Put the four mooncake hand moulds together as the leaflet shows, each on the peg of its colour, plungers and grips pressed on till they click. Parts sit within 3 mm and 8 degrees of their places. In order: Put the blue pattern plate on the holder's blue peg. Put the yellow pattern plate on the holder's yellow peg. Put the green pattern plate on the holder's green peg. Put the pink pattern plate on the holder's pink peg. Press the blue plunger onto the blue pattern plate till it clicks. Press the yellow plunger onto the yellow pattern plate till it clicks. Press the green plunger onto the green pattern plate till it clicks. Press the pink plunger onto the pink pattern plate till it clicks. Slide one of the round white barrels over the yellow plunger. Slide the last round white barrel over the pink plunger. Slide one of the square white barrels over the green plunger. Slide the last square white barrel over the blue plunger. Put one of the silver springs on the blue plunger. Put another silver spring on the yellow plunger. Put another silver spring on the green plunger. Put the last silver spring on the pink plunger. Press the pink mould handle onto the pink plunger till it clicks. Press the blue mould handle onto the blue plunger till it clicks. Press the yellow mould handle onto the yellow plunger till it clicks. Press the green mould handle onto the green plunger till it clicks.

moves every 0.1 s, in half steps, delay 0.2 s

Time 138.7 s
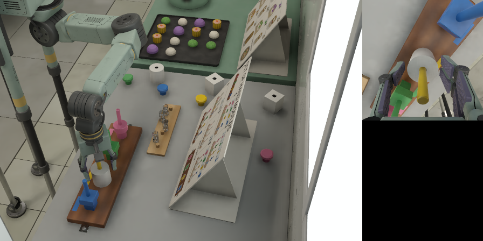C544 R432750464500600500406500466068e453692552

R509412531
R519434558
R525466586
R530488600
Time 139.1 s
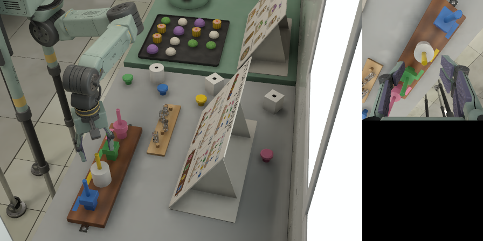C544 R433730467500600500406500466068e451682554

R532498606e538504600
R530502605
R532506606
R533506607
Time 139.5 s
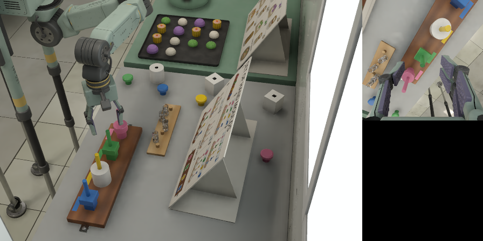C544 R439725487500600499406500466068e458679574

R531506608
R531506608
R531506608
R532506606
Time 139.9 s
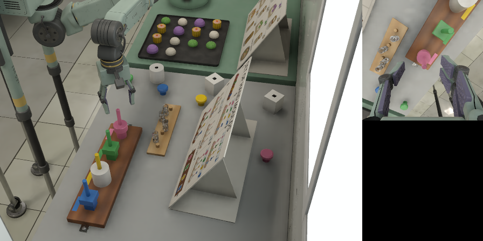C544 R445725510500600499406500466068e462681597

R532506606
R532506606
R532504606e461502607
R530504605e452498602
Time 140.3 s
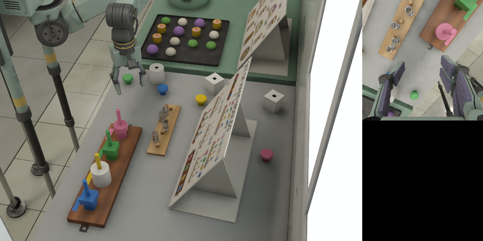C544 R452727532500600499406500466068e460685621

R530504605e449506595
R531506603e438498594
R531508603e435498584
R530512605e436512578
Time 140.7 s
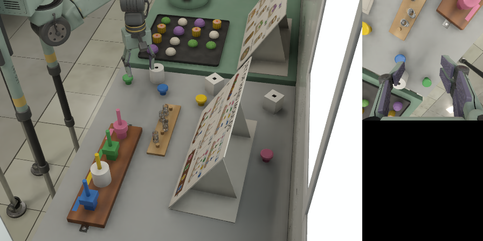C544 R459727556500600499406500466068e450686644

R529522602e430506572
R528536592e437512562
R522552572e455528547
R515558549
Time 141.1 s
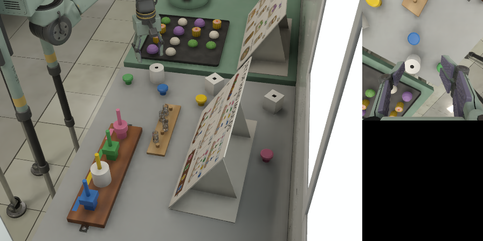C544 R465730578500600499406500466068e435688662

R506550520
R501534505
hold
R500502500
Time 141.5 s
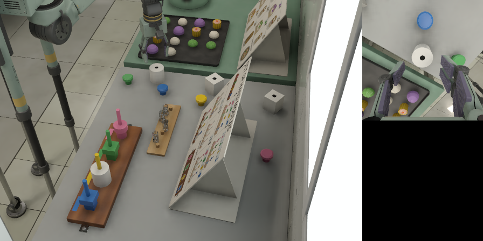C544 R469741589500600500406499466068e428694669

hold
hold
R500520500
R500540500
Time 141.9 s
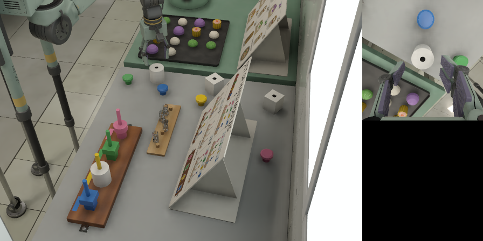C544 R469743589500600500406500466068e428695669

R500554500
R500554500
R500546500
R500534500
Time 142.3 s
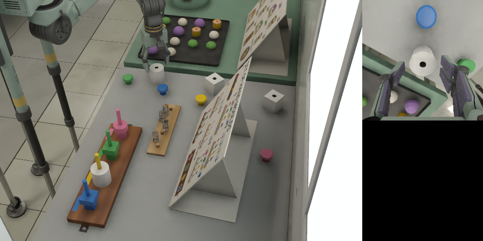C544 R469752589500600500406500466068e429698670

R500516500
hold
R500500500
hold
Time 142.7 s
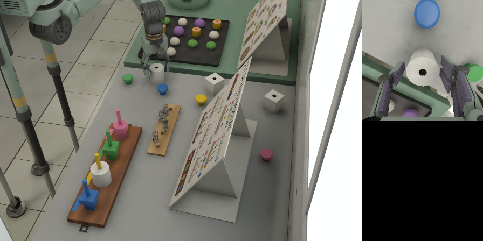C544 R469758589500600500406500466068e429702670

R500500500500500500480
R500500500
hold
hold
hold
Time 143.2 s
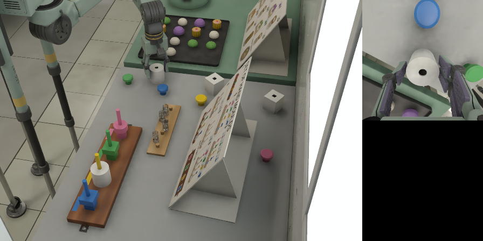C544 R469758589500600500406500466057e429702670

hold
R500496500500500500494
R499476495
R495456485
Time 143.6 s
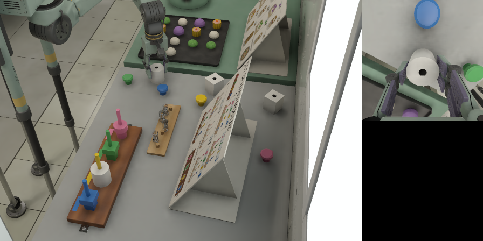C544 R469758589500600500406500466052e429702670

R485446458
R478446433
R473452418
R471456412
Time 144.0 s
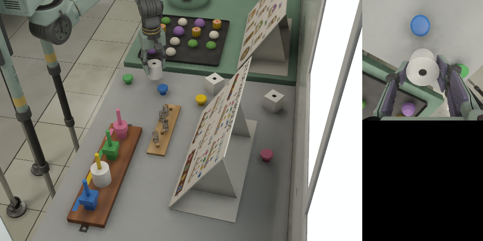C544 R467749583500600500406500466052e431697668

R471460410
R471462410
R471462410
R471464410
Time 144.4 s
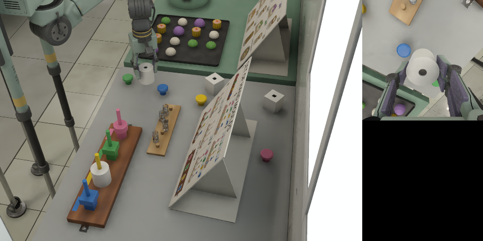C544 R460739564500600501406500466052e443688654

R469464409
R467462408e533474410
R469462409e540500407
R471464410e534500406
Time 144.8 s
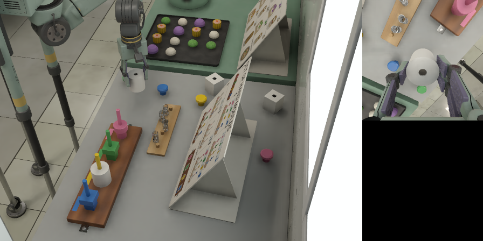C544 R454731544500600501406500466052e451679636

R471466410e519482406
R468464410e509476407
R471466417e513498410
R476474427e512510418
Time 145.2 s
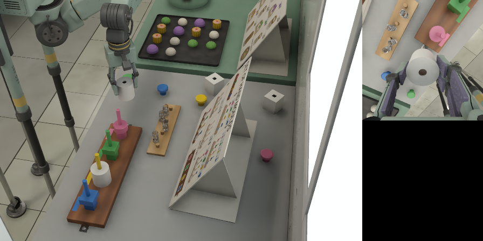C544 R447723524500600501406500466052e458676615

R485494451e506508448
R491510476
R498512492
hold
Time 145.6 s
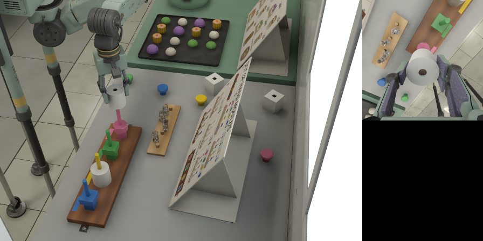C544 R442719511500600501406500466052e460676598

hold
hold
R500522500
R502546501
R502562501
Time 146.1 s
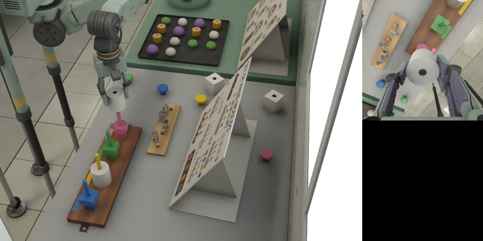C544 R442721510500600500406500466052e460677597

R500562500
R498548499
R500532500
R500524500
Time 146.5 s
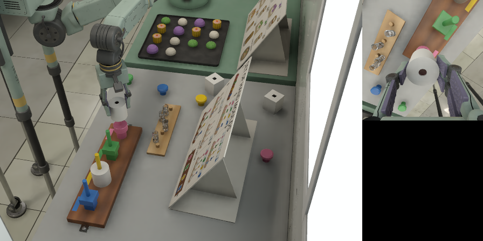C544 R443733510500600500406500466052e462682598

R500522500
R500524500
R500526500
R500530500
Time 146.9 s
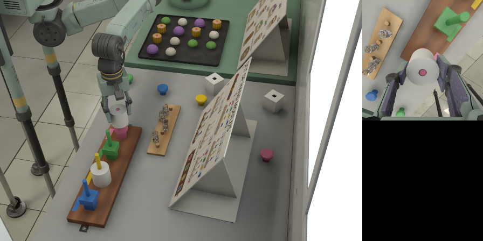C544 R443739510500600500406500466052e463684598

R500532500
R500534500
R500536500
R500530500
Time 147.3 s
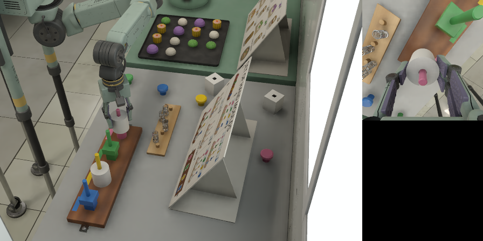C544 R443745510500600500406500466052e464687598

R500522500
R500514500
R499510502
R499506502
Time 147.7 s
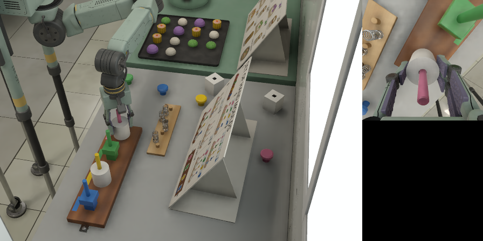C544 R443752510500600500406500466052e465690598

hold
hold
R500500500500500500515
hold
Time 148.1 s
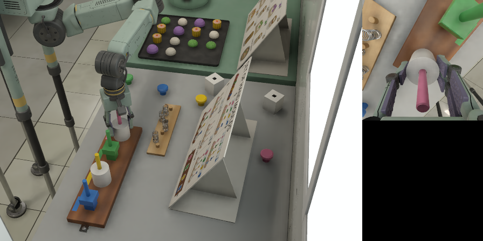C544 R442753510500600500406500466052e465691598

hold
hold
hold
hold
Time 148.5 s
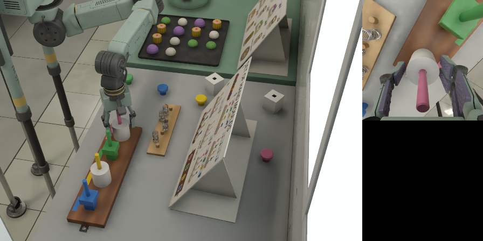C544 R442753510500600500406500466067e465691598

R500486500
R500460500
R500430500
R501406498
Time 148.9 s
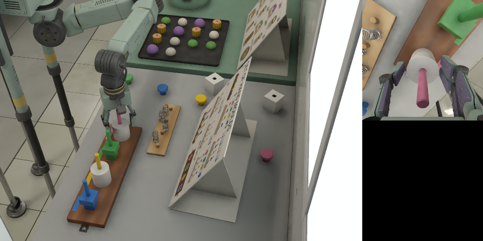C544 R442751510500600500406500466067e465690598

R512400507500498500500
R529414522502496501500e489472522
R551442540502494501500
R572476555500492500500
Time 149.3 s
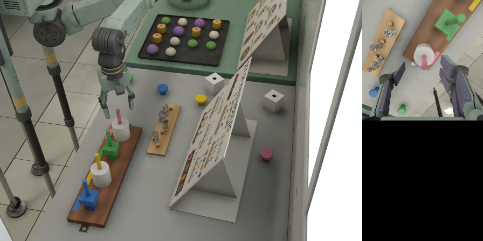C544 R444732511500600500406500465067e462682599

R586496566500490500500
R590508568500490500500
R590512568501490498500
R588512567501490498500
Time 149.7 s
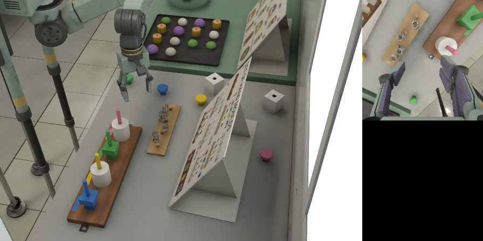C544 R460727523499600499409499460067e461682611

R586514566502490501500
R590514568500490500500
R589512566501490498500
R584512565501490498500
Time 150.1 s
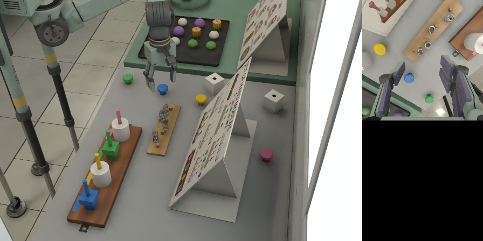C544 R479729538499600500412499453067e460686623

R584514565501492498500
R586514566501492498500
R587514565501490498500
R588516567501490498500
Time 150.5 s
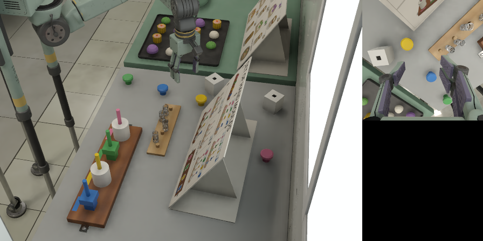C544 R498732553499600500415499447067e458689631

R582522561501490498500
R573528556501492498500
R557534541499494497500
R528538519499496497500
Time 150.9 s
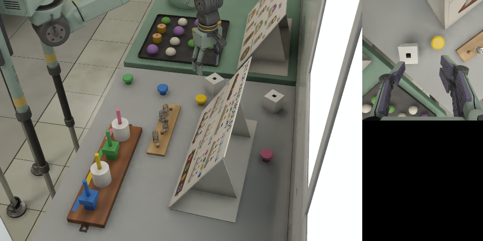C544 R516736567499600500419499441067e458692633

R510530506
hold
R500504500
hold
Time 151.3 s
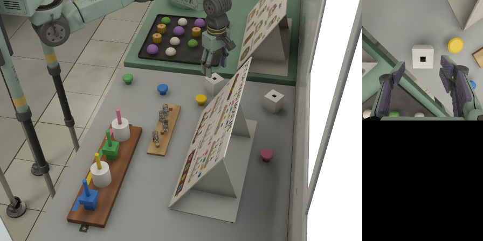C544 R522743571500600500421500439067e458696634

hold
R498520499500500500497
R498540499
R501554498
R501554498e505536503
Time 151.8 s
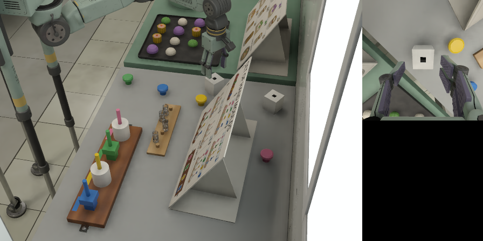C544 R522745571500600500421500439067e458697634

R500548500e501528505
R500534500e500516504
R500516500e503512499
Re499504502
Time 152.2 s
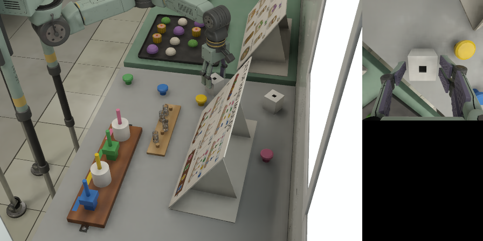C544 R522756571500600500421500439064e459703635

hold
hold
R500498500500500500480
hold
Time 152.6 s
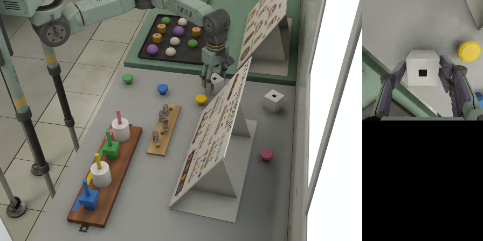C544 R522758571500600500421500439064e459704636

R500500500
hold
hold
hold
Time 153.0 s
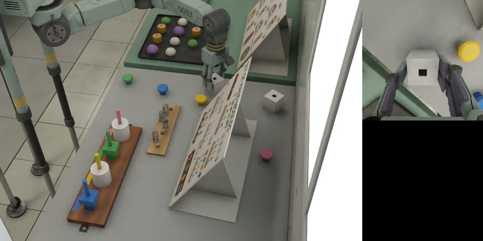C544 R522758571500600500421500439050e459704636

R500496500500500500493
R500476496500502500504
R498450487500506500500
R494426471500512500500
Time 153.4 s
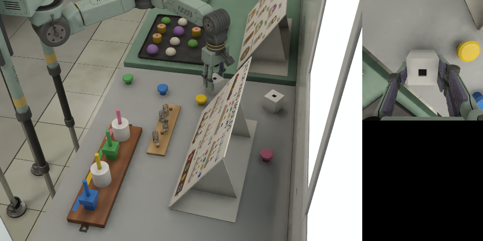C544 R522758571500600500421500439049e459704636

R486418454502516501500
R466430440502520501500
R447444430500520500500
R434460427500520500500
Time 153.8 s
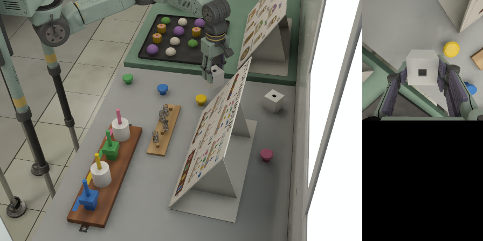C544 R520744565500600500416500445049e460697631

R428468426499522502500
R426474429499522502500
R424474428499520502500
R421478429499520502500
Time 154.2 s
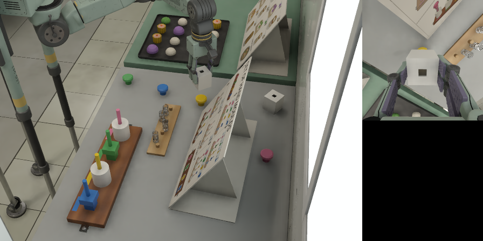C544 R507734550500600500409500459049e461691625

R423480430500520500500
R423482430500520500500e508490456
R423482430499520502500e508494451
R420482428499522502500e507492446
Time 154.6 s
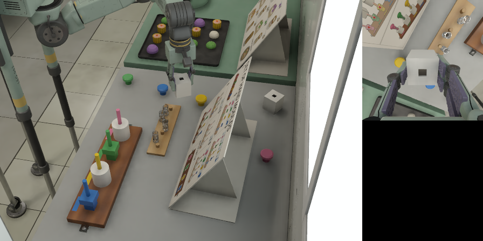C544 R490729534501600500403501474049e462688617

R421484429499520502500
R422484432500520500500
R420482431500520500500
R421482429499520502500
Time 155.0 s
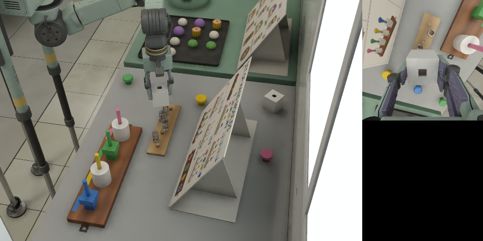C544 R473725519500600500401500489049e463686606

R420482428499522502500
R421484429500522500500
R423484430498520499500
R427486435497518501500
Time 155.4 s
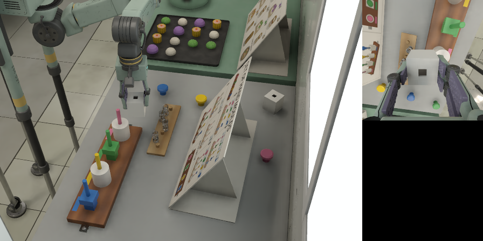C544 R456722503500600500400500505049e462682591

R435488442499516502500
R456502461500512500500
R476514481
R493514496
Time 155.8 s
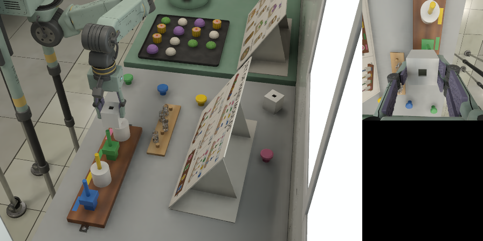C544 R440719489500600500402500519049e458680575

hold
hold
hold
R500522500
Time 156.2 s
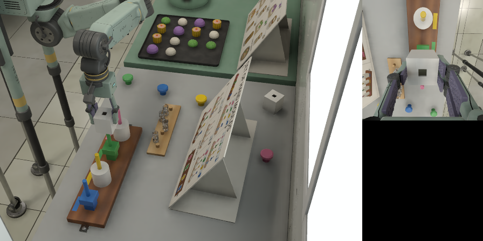C544 R437721487500600500402500521049e458680572

R500548500
R502562501
R502562501
R499548502
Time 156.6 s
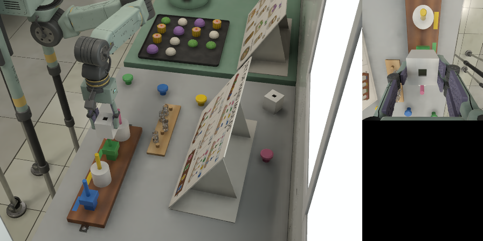C544 R437727487500600500402500521049e459682573

R498534499
R500524500
R500522500
R500524500
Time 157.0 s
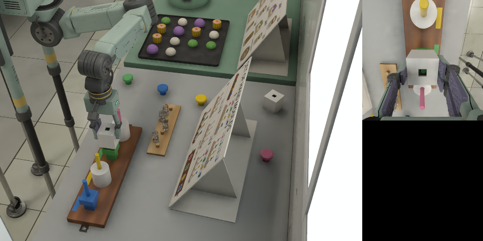C544 R437737487500600500402500521049e461687573

R500528500
R500530500
R500532500
R500534500
